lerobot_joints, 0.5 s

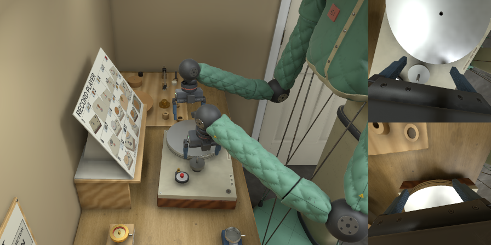R joints 3 7 -8 115 21 -114 105, 597 -173 941, -1 21 -98, -100 -3 0, 110. L joints 20 28 -44 114 43 -96 -36, 591 66 942, 0 -20 -98, -100 -2 1, 110. Torso joints 943. Base. Camera 826 932 1790, -15 -77 -62, -99 16 4
{"right_j1.pos": 3.2, "right_j2.pos": 7.1, "right_j3.pos": -8.2, "right_j4.pos": 114.5, "right_j5.pos": 21.1, "right_j6.pos": -113.6, "right_j7.pos": 105.4, "right_grip.pos": 100, "left_j1.pos": 20.2, "left_j2.pos": 28.4, "left_j3.pos": -44.4, "left_j4.pos": 113.5, "left_j5.pos": 42.7, "left_j6.pos": -96.2, "left_j7.pos": -36.1, "left_grip.pos": 100, "t1.pos": 943.2, "forward.pos": 0.0, "left.pos": 0.0, "turn_left.pos": 0.0}

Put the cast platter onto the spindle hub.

{"right_j1.pos": 2.1, "right_j2.pos": 7.0, "right_j3.pos": -8.5, "right_j4.pos": 112.4, "right_j5.pos": 20.3, "right_j6.pos": -110.4, "right_j7.pos": 104.5, "right_grip.pos": 100, "left_j1.pos": 19.3, "left_j2.pos": 28.2, "left_j3.pos": -45.3, "left_j4.pos": 111.3, "left_j5.pos": 41.4, "left_j6.pos": -93.5, "left_j7.pos": -37.1, "left_grip.pos": 100, "t1.pos": 943.3, "forward.pos": 0.0, "left.pos": -0.1, "turn_left.pos": 0.0}
